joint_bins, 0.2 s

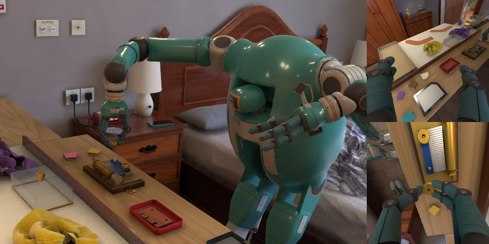R joints 76 72 -63 104 -94 84 -122, 475 -282 98, 1 0 -100, 99 -16 1, 14, tips 0 -17 145, 12 16 146, -12 14 146. L joints 12 58 34 133 -97 66 -102, 445 309 307, 76 -50 -41, -60 -78 -17, 126, tips 0 75 145, 12 -74 147, -12 -74 147. Torso joints 455. Base. Camera 1176 919 630, -61 -73 -31, -78 62 7

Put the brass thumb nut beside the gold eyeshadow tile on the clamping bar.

137 119 119 124 127 126 61 0 128 128 128 128 128 128 128 128 128 129 129 130 129 129 128 129 255 128 128 128 128 128 128 128 128 128 127 128 128 128
